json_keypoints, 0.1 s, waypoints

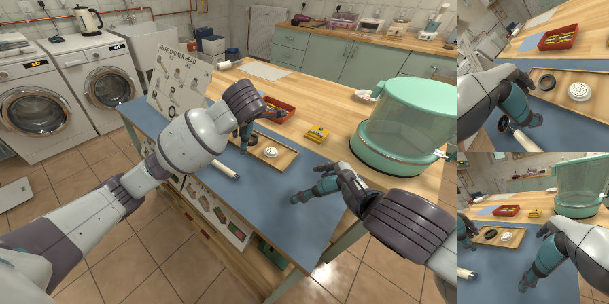R 615 -46 80, 19 61 -77, 95 -30 0, 85, tips 21 -14 152, 22 129 153, 9 54 93. L 715 198 70, 0 0 -100, -86 -51 0, 69, tips 22 -15 153, 33 -105 155, 9 -105 155. Base. Head 24 44. Camera 233 33 515, 65 29 -70, 40 -91 0
{"right": {"points": [591.6, -119.4, 172.8, 564.4, -30.5, 80.5, 664.8, -62.2, 80.4], "thumb": [21.5, -13.9, 151.8], "index": [21.8, 129.4, 152.5], "middle": [8.5, 54.2, 93.0]}, "left": {"points": [715.4, 198.4, 190.3, 676.4, 175.7, 70.5, 753.5, 221.1, 70.2], "thumb": [21.6, -15.2, 153.4], "index": [33.2, -105.3, 155.0], "middle": [8.8, -104.8, 154.5]}, "base": [0.0, 0.0, 0.000], "head": [0.417, 0.775]}

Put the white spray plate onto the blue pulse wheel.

{"right": {"points": [591.6, -119.9, 173.5, 564.7, -30.9, 81.0, 665.4, -62.4, 81.7], "thumb": [21.2, -13.5, 151.9], "index": [22.5, 129.7, 152.5], "middle": [8.5, 53.8, 93.7]}, "left": {"points": [752.1, 123.6, 193.3, 718.9, 106.3, 73.3, 786.5, 139.8, 73.4], "thumb": [21.5, -19.8, 153.3], "index": [33.8, -95.7, 155.0], "middle": [8.8, -97.3, 154.5]}, "base": [0.0, 0.3, 0.000], "head": [0.416, 0.775]}
